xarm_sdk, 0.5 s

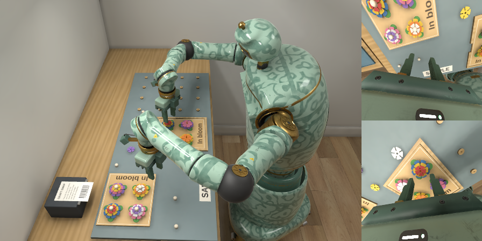R 510 -14 79, -1 0 -100, -55 -83 1, 41. L 532 319 140, -3 -1 -100, -48 -88 3, 39. Base. Camera 407 907 924, 4 -73 -68, -100 -4 -2
right.set_servo_cartesian([509.5, -13.9, 79.4, 179.4, 0.7, -33.5])
right.set_gripper_position(317)
left.set_servo_cartesian([532.1, 318.9, 139.6, 178.4, 1.3, -28.9])
left.set_gripper_position(298)
base.move(0.0, 0.0, 0.0)

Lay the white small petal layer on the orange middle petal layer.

right.set_servo_cartesian([587.5, -10.1, 61.2, 179.5, -0.1, -21.2])
left.set_servo_cartesian([532.1, 318.9, 139.7, 178.4, 1.2, -28.9])
base.move(0.0, -0.1, 0.0)
